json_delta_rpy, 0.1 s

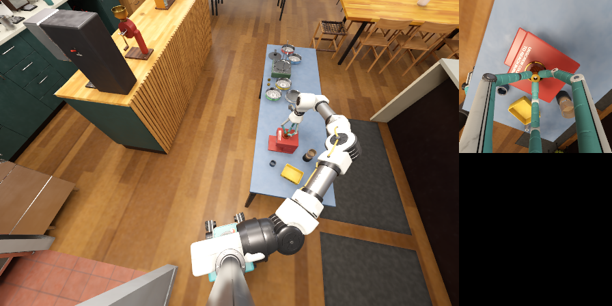R 598 -555 172, 0 0 -100, -38 -92 0, 14, tips 0 -14 198, 12 6 199, -11 6 199. Base. Camera 60 -25 1086, 46 -10 -89, -21 -98 0

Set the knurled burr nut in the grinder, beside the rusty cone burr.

{"arm": {"rotation": {"roll": 0.0, "pitch": 0.0, "yaw": 10.9}, "grip": 0.00}}
